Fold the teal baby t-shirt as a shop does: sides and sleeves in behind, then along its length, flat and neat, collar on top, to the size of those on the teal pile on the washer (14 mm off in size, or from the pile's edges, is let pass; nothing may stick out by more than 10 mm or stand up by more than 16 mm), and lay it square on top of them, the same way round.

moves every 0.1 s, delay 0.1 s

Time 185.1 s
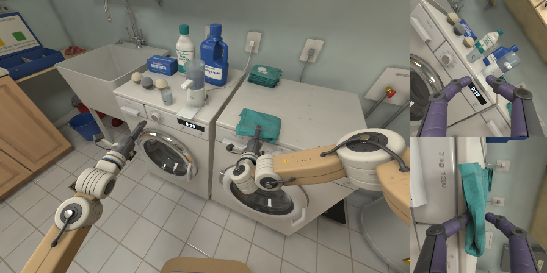C547 R554616363539512591505401511020t500481646i500518647e580565294 L445602359521508597558419494024t500521646i500480646e414613238 E503546

Rt500505500i500495500
R501500499t500505500i500495500
R501500499t500505500i500495500
Rt500505500i500495500
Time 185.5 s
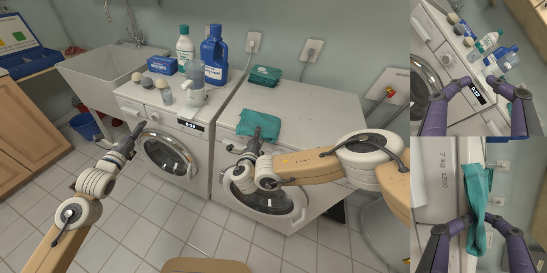C547 R553617363539512591505401511009t500487646i500513647e580565294 L445602359521508597558419494024t500521646i500480646e414613238 E503546

Rt500506500i500494500
Rt500506499i500493499
Rt500507499i500492499
Rt500509496i500486494
Rt500518491i500474487
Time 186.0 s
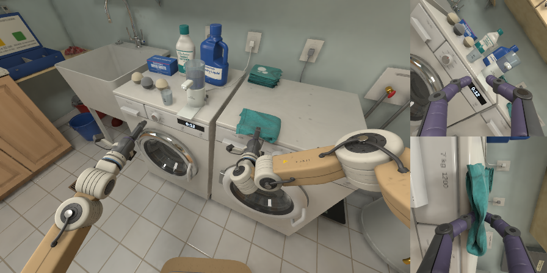C547 R553617363539512591505401511003t500491647i500511648e580565294 L445602359521508597558419494024t500521646i500480646e414613238 E503546

Rt500526486i500464478
hold
Rt500525486
R501496499499500500500
R501491501496500502500
R502485503492500503500
R502483504491499504500
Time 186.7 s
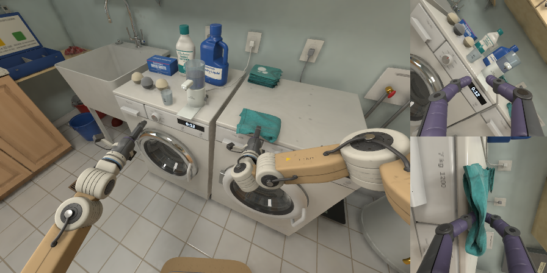C547 R554614364539519590507402517003t500491647i500510648e584564293 L445602359521508597558419494024t500521646i500480646e414613238 E503546

R503483504491499504500
R503483504491500504500
R503483504491500504500
R503483505491499503500
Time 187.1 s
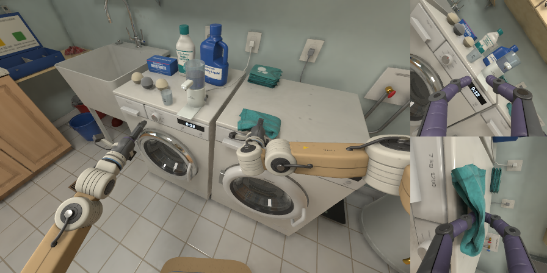C547 R554609366537532587513405529003t500491647i500510648e591565291 L445602359521508597558419494024t500521646i500480646e414613238 E503546

R503483505491499503500
R503483506491499504500
R504483506492500504500
R504483507492500504500
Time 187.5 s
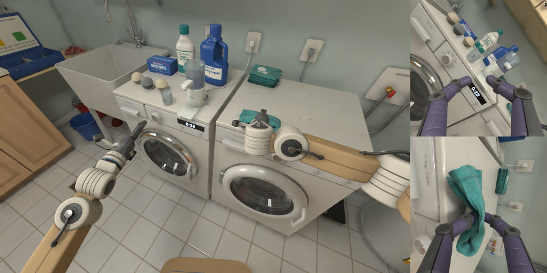C547 R555603369534545582517411542003t500491647i500510648e594573287 L445602359521508597558419494024t500521646i500480646e414613238 E503546

R505483507492500503500
R505483507492499503500
R505483508491499504500
R505483508491500504500
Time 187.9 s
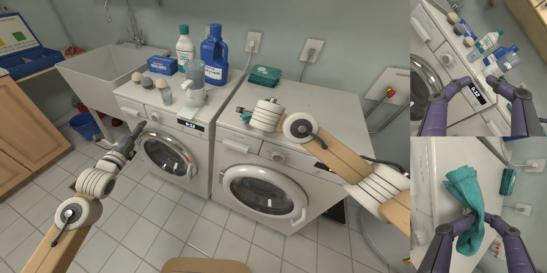C547 R557597372531557576521418553003t500491647i500510648e589580284 L445602359521508597558419494024t500521646i500480646e414613238 E503546

R505483507491500503500
R506482506491500503500
R506481506491499504500
R505481505491499504500
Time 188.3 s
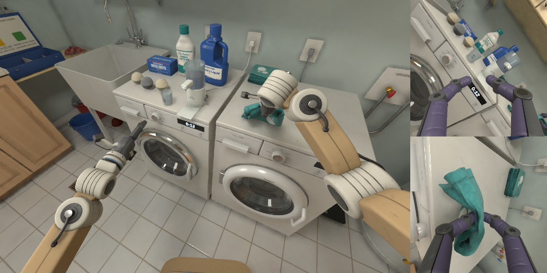C547 R560591375527569567525427564003t500491647i500510647e580580286 L445602359521508597558419494024t500521646i500480646e414613238 E503546

R505481505491499503500
R505480505491499503500
R505479505491499503500
R506479504491498503500
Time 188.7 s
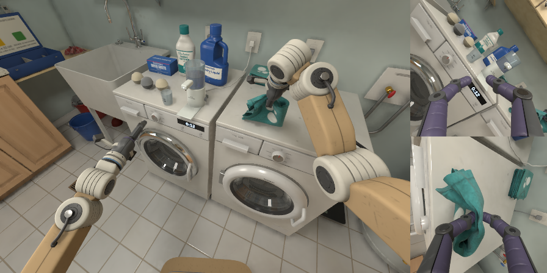C547 R561583377521579558527438574002t500491647i500510647e572574291 L445602359521508597558419494024t500521646i500480646e414613237 E503546

R505482503493499502500
R503489501496499501500
R501495499
hold
